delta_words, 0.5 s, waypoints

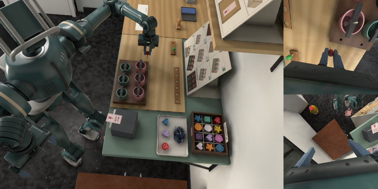R -299 715 208, 0 100 0, 48 0 88, 110. L 71 939 890, 1 100 1, -100 1 6, 17. Base. Camera 1031, 3 84 54, 100 -4 0

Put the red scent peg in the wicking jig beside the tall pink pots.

L left 35 down 7 near 32 tipaway 0 close 6 B500500500
